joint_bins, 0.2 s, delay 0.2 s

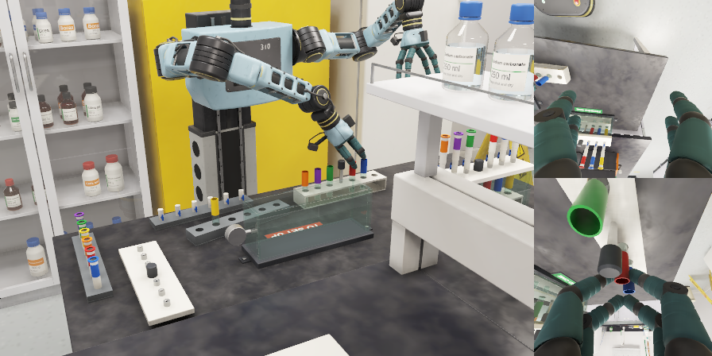R joints 101 8 -116 101 75 -32 -55, 425 144 104, 21 54 -82, -93 37 1, 12, tips 18 -15 131, 19 13 130, -19 7 128, -19 -6 128. L joints 127 107 -94 121 93 -108 -75, 340 462 292, 26 0 -97, 0 100 0, 112, tips 19 66 131, 19 -66 131, -19 -66 131, -19 66 131. Torso joints 687. Base. Camera 1462 -810 615, -78 49 -38, 54 84 -3

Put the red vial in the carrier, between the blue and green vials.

128 128 128 128 128 128 128 44 128 122 129 128 134 129 128 133 129 128 124 129 128 128 128 128 128 128 128 255 128 128 128 128 128 128 128 128 128 128 128 128 128 128 128 128
